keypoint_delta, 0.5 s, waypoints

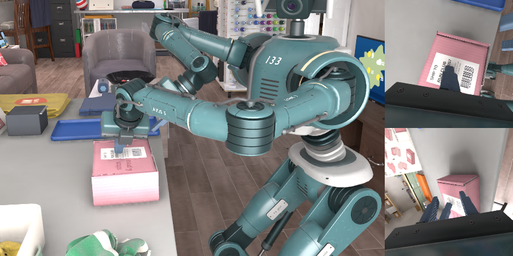R -123 351 1127, -75 64 -16, 63 77 13, 50. L -189 395 1027, -28 80 53, 95 15 29, 0. Base. Camera 485, 0 32 95, 100 0 0

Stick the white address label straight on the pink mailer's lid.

R443458606530553506554527510 L517487504502502500502502500 B500500500
